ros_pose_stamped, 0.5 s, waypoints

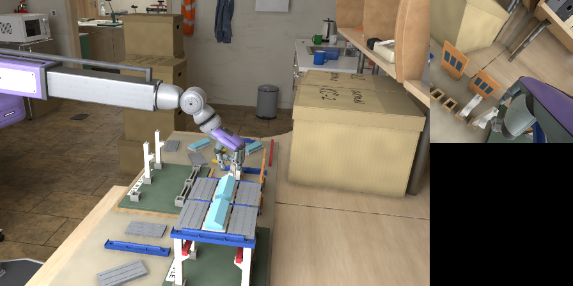R 919 153 182, 0 0 -100, 99 14 0, 13, tips 15 25 122, 15 70 123, 6 36 87, -8 32 78, -18 32 70. Base. Camera 1170 -822 673, -27 88 -38, 95 30 2
pose: {position: {x: 0.9192, y: 0.1532, z: 0.1822}, orientation: {x: -0.656, y: -0.755, z: -0.001, w: 0.000}}
gripper: {position: 0.0131}
thumb: {thumb_x: 0.0147, thumb_y: 0.0250, thumb_z: 0.1217}
index: {index_x: 0.0154, index_y: 0.0700, index_z: 0.1225}
middle: {middle_x: 0.0064, middle_y: 0.0362, middle_z: 0.0869}
ring: {ring_x: -0.0084, ring_y: 0.0316, ring_z: 0.0781}
little: {little_x: -0.0178, little_y: 0.0318, little_z: 0.0699}
base: {forward: 0.0000, left: 0.0000, turn_left: 0.000}

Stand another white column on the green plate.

pose: {position: {x: 0.9194, y: 0.1521, z: 0.1519}, orientation: {x: -0.655, y: -0.755, z: 0.002, w: -0.001}}
gripper: {position: 0.0089}
thumb: {thumb_x: 0.0147, thumb_y: 0.0290, thumb_z: 0.1217}
index: {index_x: 0.0147, index_y: 0.0694, index_z: 0.1225}
middle: {middle_x: 0.0066, middle_y: 0.0366, middle_z: 0.0861}
ring: {ring_x: -0.0082, ring_y: 0.0313, ring_z: 0.0773}
little: {little_x: -0.0176, little_y: 0.0321, little_z: 0.0706}
base: {forward: -0.0003, left: 0.0000, turn_left: 0.000}
